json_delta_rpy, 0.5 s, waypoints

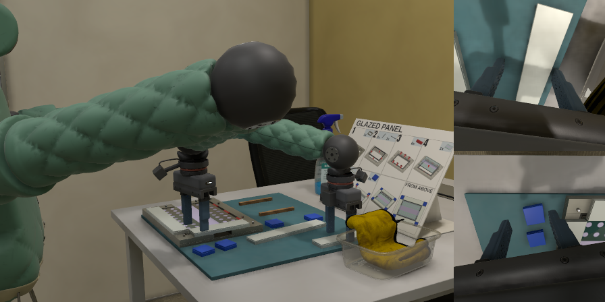R 523 -89 94, 0 0 -100, -36 93 0, 56. L 891 -122 29, 0 0 -100, 11 -99 0, 70. Camera 233 -1225 476, 31 94 -18, 95 -32 -3

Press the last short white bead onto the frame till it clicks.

{"right": {"rotation": {"roll": 0.0, "pitch": 0.0, "yaw": 0.1}}, "left": {"position": {"x": -0.2, "y": 0.0, "z": -1.9}, "grip": 0.31}}
